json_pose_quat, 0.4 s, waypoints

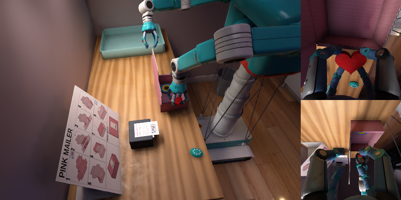R 547 -176 237, -3 64 -77, -73 51 45, 49, tips 0 -31 124, 32 0 123, 0 32 124, -32 0 123. L 449 159 107, 4 8 -100, -60 -80 -8, 49, tips 0 34 123, 34 0 123, 0 -29 123, -29 0 123. Base. Camera 605 751 795, -2 -66 -75, -99 9 -6
{"right": {"position": [0.547, -0.176, 0.237], "rotation": [0.123, -0.381, 0.860, 0.315], "gripper": 0.049, "thumb": [0.000, -0.031, 0.124], "index": [0.032, 0.000, 0.123], "middle": [0.000, 0.032, 0.124], "ring": [-0.032, 0.000, 0.123]}, "left": {"position": [0.449, 0.159, 0.107], "rotation": [0.041, -0.948, 0.316, -0.005], "gripper": 0.049, "thumb": [0.000, 0.034, 0.123], "index": [0.034, 0.000, 0.123], "middle": [0.000, -0.029, 0.123], "ring": [-0.029, 0.000, 0.123]}, "base": [0.000, 0.000, 0.000]}

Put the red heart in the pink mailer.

{"right": {"gripper": 0.050, "ring": [-0.031, 0.000, 0.123]}, "left": {"position": [0.479, 0.087, 0.064], "rotation": [0.053, -0.932, 0.358, -0.009], "gripper": 0.034, "thumb": [0.000, 0.023, 0.120], "index": [0.017, -0.003, 0.118], "middle": [-0.001, -0.011, 0.116], "ring": [-0.011, -0.003, 0.116]}}
